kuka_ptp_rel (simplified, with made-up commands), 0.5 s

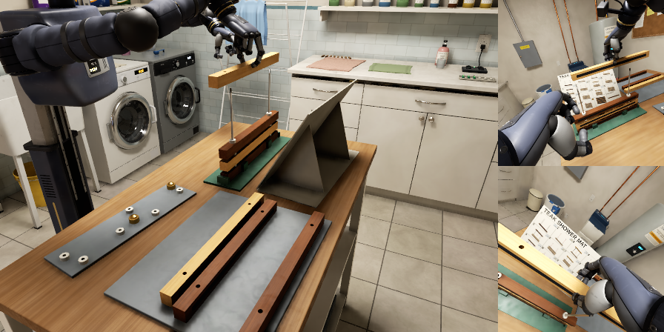R joints 99 7 -78 79 59 -102 82, 600 23 345, 0 0 -100, 96 -29 0, 22, tips 16 32 124, 23 69 125, 6 69 125, -9 41 59, -21 39 54. L joints 41 93 -36 116 122 -40 -2, 470 299 304, 6 -52 -86, -91 33 -26, 19, tips 17 -23 106, 17 -71 107, 7 -44 74, -10 -40 66, -21 -39 59. Torso joints 755. Base. Camera 785 -1032 550, -15 88 -46, 99 17 -1

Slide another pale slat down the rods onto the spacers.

R: PTP_REL {A1 0.92, A2 -7.50, A3 -3.83, A4 -7.88, A5 0.94, A6 3.40, A7 1.65}
R: GRIP(6.7)
L: PTP_REL {A1 0.05, A2 0.05, A3 0.05, A4 0.07, A5 -0.02, A6 -0.03, A7 0.10}
L: GRIP(19.0)
